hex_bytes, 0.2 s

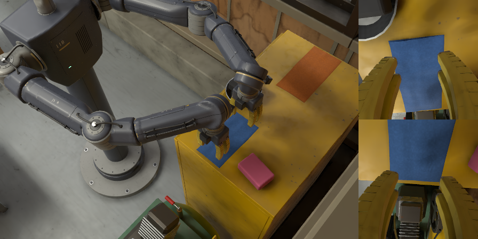R 34 1170 557, 0 100 0, 72 0 -70, 56. L 152 1170 678, 0 100 0, 72 0 -69, 57. Camera 1237, -6 87 50, 100 7 0

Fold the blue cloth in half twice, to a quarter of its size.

80F7FC88F8008008007F28087F28808008008007D7
